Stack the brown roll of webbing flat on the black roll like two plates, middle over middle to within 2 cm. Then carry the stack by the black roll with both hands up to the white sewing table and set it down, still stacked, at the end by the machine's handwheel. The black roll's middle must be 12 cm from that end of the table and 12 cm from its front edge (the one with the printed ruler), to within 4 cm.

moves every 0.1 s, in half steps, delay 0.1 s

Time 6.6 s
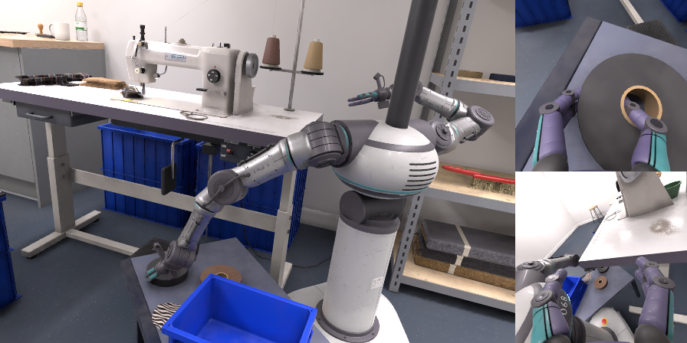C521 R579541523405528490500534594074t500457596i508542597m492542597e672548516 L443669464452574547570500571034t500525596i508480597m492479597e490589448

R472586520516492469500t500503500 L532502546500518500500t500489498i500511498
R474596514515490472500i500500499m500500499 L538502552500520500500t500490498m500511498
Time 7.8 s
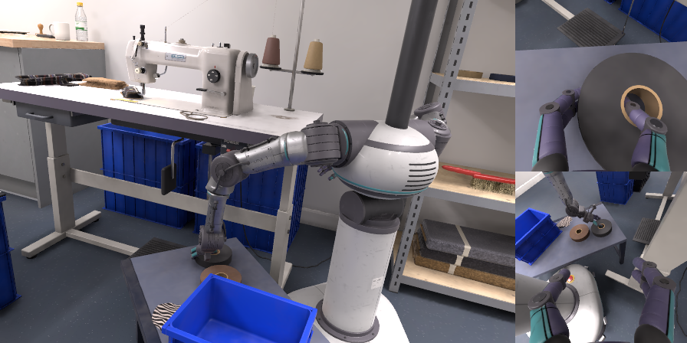C521 R566604520424560476478511597067t500460596i508539597m492539597e648550536 L473669493480574564596500529034t500525596i508480597m492479597e491582463

R472588463506488498500 L567502512500528500500
R465592460508490497500 L568502502500526500500
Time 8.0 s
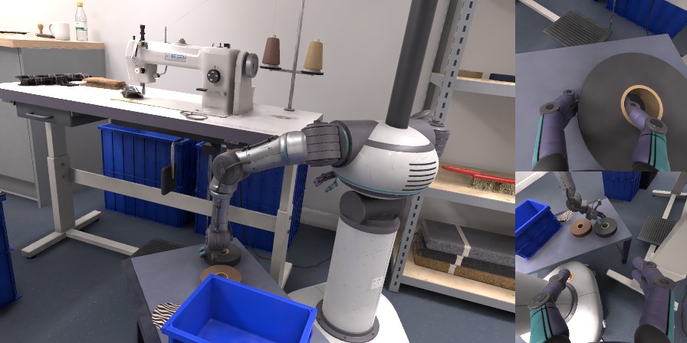C521 R563613516425561473474510596067t500460596i508539597m492539597e644557538 L480669495487574566598500520034t500525596i508479597m492479597e491582465

R461590456508492497500 L567502493500526500500
R454586453508496497500 L562500487499526498500
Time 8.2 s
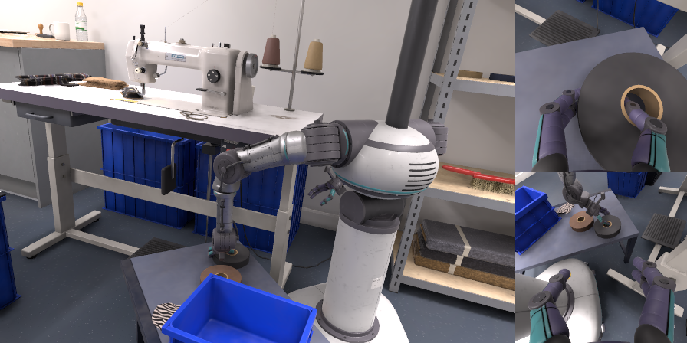C521 R560621513426562472471508595067t500460596i508539597m492539597e640569538 L485669496491574567599501513034t500525596i508479597m492479597e492582467

R448582452508498495500 L557500481499524498500
R443574451510500489500 L547500477500520500500t500491499i500509498m500509498
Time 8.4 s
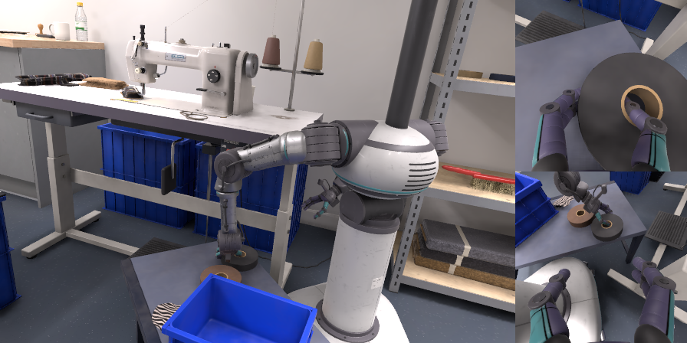C521 R554632507428564473469505595067t500460596i508539597m492539597e635580535 L493669494499574567600500501034t500525596i508480597m492480597e492581468

R441566452511504488500 L538500478500516500500t500493499i500507499m500507499
R446550459510506489500 L528500480500510500500t500498500i500502500m500502500
